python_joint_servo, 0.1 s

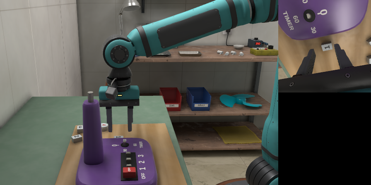R joints 16 -5 113 0 72 95, 569 -147 64, 0 1 -100, 93 -36 -1, 46. Camera 846 564 425, -41 -86 -32, -90 43 0
arm.servo_j([0.284, -0.090, 1.976, 0.007, 1.258, 1.658])
arm.gripper.move(0.046)

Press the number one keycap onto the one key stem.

arm.servo_j([0.293, -0.079, 1.979, -0.001, 1.241, 1.651])
